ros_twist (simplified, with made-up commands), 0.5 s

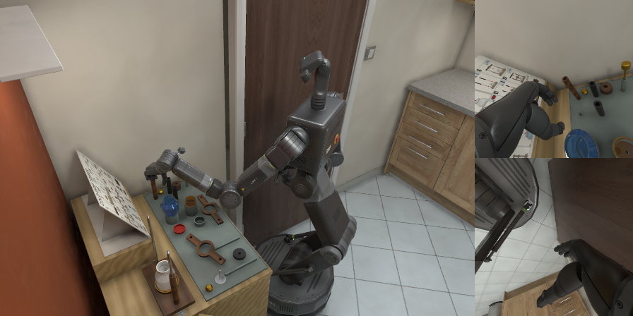R 92 -196 717, -81 -41 -42, 54 -26 -80, 96, tips 15 -12 123, 21 106 124, 4 106 125, -13 107 122, -28 104 102. L 541 446 1005, 5 -9 -99, -100 6 -6, 44, tips 15 -17 124, 23 -76 125, 6 -76 125, -10 -41 66, -21 -40 59. Base. Camera -422 1314 2055, 42 -68 -59, -85 -53 0

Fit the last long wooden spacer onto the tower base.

right_twist: {linear: {x: 0.001, y: 0.000, z: 0.000}, angular: {x: 0.00, y: 0.00, z: 0.00}}
right_gripper: {position: 0.096}
right_thumb: {thumb_x: 0.000, thumb_y: 0.000, thumb_z: 0.000}
right_index: {index_x: 0.000, index_y: 0.000, index_z: 0.000}
right_middle: {middle_x: 0.000, middle_y: 0.000, middle_z: 0.000}
right_ring: {ring_x: 0.000, ring_y: 0.000, ring_z: 0.000}
right_little: {little_x: 0.000, little_y: 0.000, little_z: 0.000}
left_twist: {linear: {x: 0.184, y: -0.100, z: -0.017}, angular: {x: 0.16, y: 0.08, z: -0.42}}
left_gripper: {position: 0.044}
left_thumb: {thumb_x: 0.000, thumb_y: 0.000, thumb_z: 0.000}
left_index: {index_x: 0.000, index_y: 0.000, index_z: 0.000}
left_middle: {middle_x: 0.000, middle_y: 0.000, middle_z: 0.000}
left_ring: {ring_x: 0.000, ring_y: 0.000, ring_z: 0.000}
left_little: {little_x: 0.000, little_y: 0.000, little_z: 0.000}
cmd_vel: {linear: {x: 0.000, y: 0.000}, angular: {z: 0.000}}
